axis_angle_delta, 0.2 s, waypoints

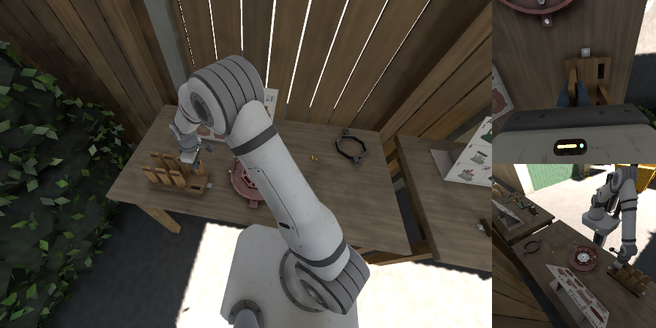R 379 471 110, 0 1 -100, -100 -4 0, 13. Base. Camera -7 166 784, 54 12 -83, 22 -98 0

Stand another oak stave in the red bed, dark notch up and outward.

position: -0.1 0.0 1.1; gripper: 0.0
base: 0.0 0.0 0.0
